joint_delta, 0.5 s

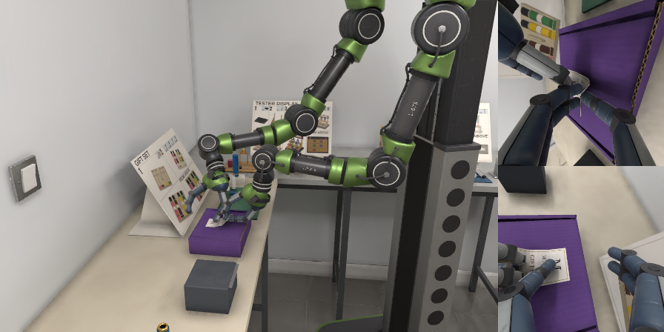R joints -3 28 56 44 -96 8, 665 -46 935, 45 53 -72, 88 -42 24, 77, tips 0 -47 146, 12 48 147, -12 48 147. L joints -26 8 89 -3 -88 4, 583 -8 934, 70 -26 -67, -61 28 -74, 0, tips 0 7 145, 12 -6 147, -12 -6 147. Torso joints 760. Base. Camera 712 1176 1531, -15 -93 -34, -99 17 -2

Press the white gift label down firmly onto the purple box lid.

R502500477499514484505t500495500i500500500m500500500 L501503497501500499501t500495498i500506497m500503499 B500500500
